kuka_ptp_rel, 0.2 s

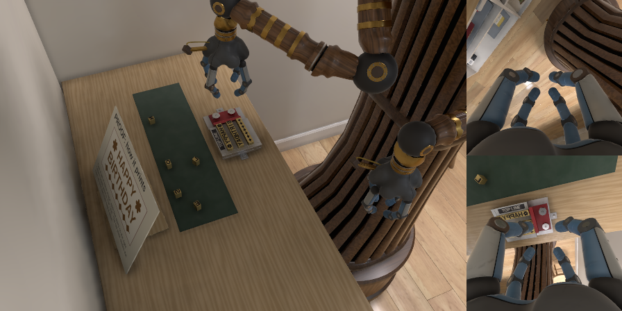R joints 98 -43 -67 132 -40 -106 98, 429 -261 966, 1 0 -100, -87 -50 -1, 67, tips 0 -44 179, 44 0 179, 0 43 179, -44 0 179. L joints -5 -50 1 138 1 -87 94, 177 241 835, 0 0 -100, -1 -100 0, 34, tips 0 27 179, 27 0 179, 0 -27 178, -27 0 179. Torso joints 518. Base. Camera 826 639 1844, -27 -57 -78, -91 42 0

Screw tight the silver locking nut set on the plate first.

R: PTP_REL {A1 -1.29, A2 -0.96, A3 1.87, A4 1.56, A5 -0.03, A6 0.40, A7 -1.06}
R: GRIP(69.9)
L: GRIP(34.5)
